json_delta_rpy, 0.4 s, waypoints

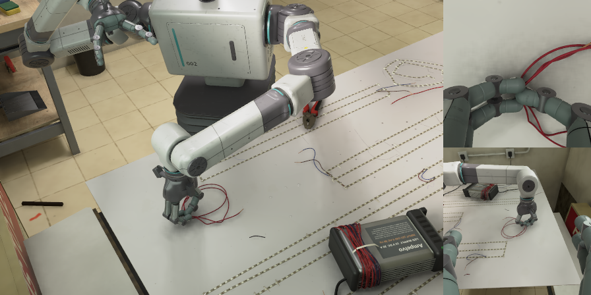R 438 -134 329, 66 65 -37, 71 -71 0, 126, tips 0 -75 146, 12 74 147, -12 74 147. L 696 65 12, 0 0 -100, -88 48 0, 0, tips 0 7 129, 12 0 130, -12 -1 129. Camera 1434 402 875, -74 -23 -63, -24 97 -7

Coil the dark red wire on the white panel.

{"right": {"position": {"x": -0.2, "y": 0.2, "z": 0.0}, "rotation": {"roll": -0.1, "pitch": 0.0, "yaw": 0.0}}, "left": {"position": {"x": 48.6, "y": 7.0, "z": 1.1}, "rotation": {"roll": -0.3, "pitch": 0.0, "yaw": 6.4}, "thumb": {"thumb_x": 0.0, "thumb_y": -15.7, "thumb_z": -12.8}, "index": {"index_x": 0.0, "index_y": 12.6, "index_z": -8.8}, "middle": {"middle_x": 0.0, "middle_y": 13.0, "middle_z": -8.0}}}
